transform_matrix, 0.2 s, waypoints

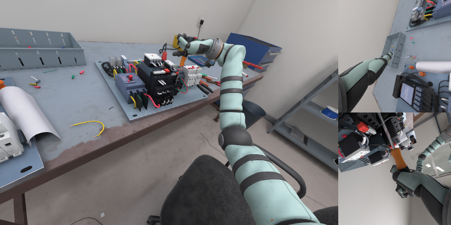R 767 -293 242, 86 44 26, -41 90 -18, 0, tips 55 74 64, 17 34 56, 5 35 62. L 675 210 233, -5 27 -96, -98 15 9, 24, tips 47 -87 63, 22 -121 81, 4 -127 89. Base. Head -28 15. Camera 344 -43 316, 61 -46 -65, -41 -88 24
right matrix: 0.314 -0.408 0.857 0.767 -0.047 0.895 0.444 -0.293 -0.948 -0.180 0.262 0.242; gripper: 0.000; thumb: 0.055 0.074 0.064; index: 0.017 0.034 0.056; middle: 0.005 0.035 0.062
left matrix: -0.167 -0.985 -0.048 0.675 -0.952 0.149 0.268 0.210 -0.257 0.091 -0.962 0.233; gripper: 0.024; thumb: 0.047 -0.087 0.063; index: 0.022 -0.121 0.081; middle: 0.004 -0.127 0.089
base: 0.000 0.000 0.000
head: -0.490 0.262

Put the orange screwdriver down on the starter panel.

right matrix: 0.296 -0.138 0.945 0.772 -0.130 0.974 0.183 -0.308 -0.946 -0.177 0.271 0.234; thumb: 0.032 0.087 0.054; index: 0.016 0.037 0.048; middle: 0.005 0.040 0.054
left matrix: -0.168 -0.985 -0.049 0.676 -0.951 0.148 0.270 0.209 -0.258 0.092 -0.962 0.233; index: 0.022 -0.120 0.081; middle: 0.004 -0.129 0.085
head: -0.489 0.264
